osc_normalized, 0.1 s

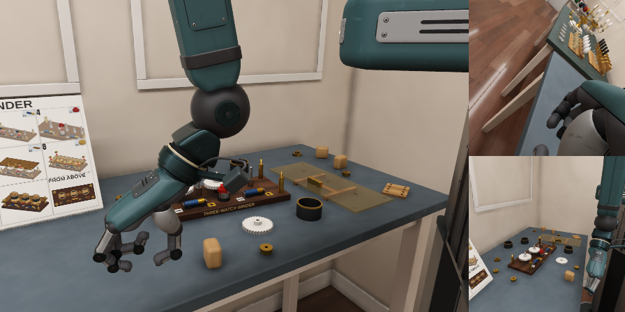R 367 256 102, 2 -3 -100, 76 65 -1, 15, tips 17 26 106, 17 68 108, 6 44 74. Base. Camera 116 571 385, 34 -89 -31, -93 -36 1

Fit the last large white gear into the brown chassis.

[0.000, 0.000, 0.000, 0.000, 0.000, 0.000, 0.69, 0.000, 0.000, 0.000, 0.000, 0.000, 0.000, 0.000, 0.000, 0.000, 0.000, 0.000, -0.099]
